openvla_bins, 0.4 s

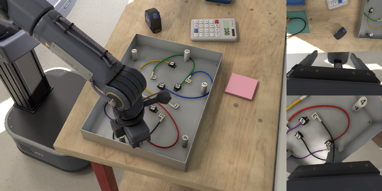R -24 120 875, 6 61 79, 46 69 -56, 3. L -20 -380 1065, 5 61 79, -41 74 -54, 110. Camera 784, -5 -61 -79

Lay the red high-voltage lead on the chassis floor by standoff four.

128 128 128 128 128 128 42 128 128 128 128 128 128 255
